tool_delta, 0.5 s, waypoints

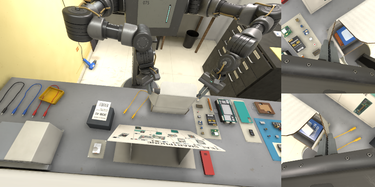R 93 563 389, 24 93 -29, -74 -1 -67, 3. L 363 563 373, -27 93 -26, -66 2 75, 3. Base. Camera 1584, 6 83 55, 100 -7 0

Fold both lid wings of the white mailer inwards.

R501489500491500522540 L501511500508500478540 B500500500
